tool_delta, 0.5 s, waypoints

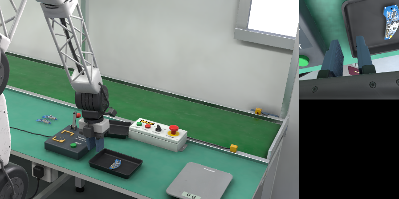R -137 866 1460, 9 100 -4, 90 -10 -43, 24. Camera 922, 3 42 91, 100 -6 0

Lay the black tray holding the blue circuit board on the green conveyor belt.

R499500515500500500500
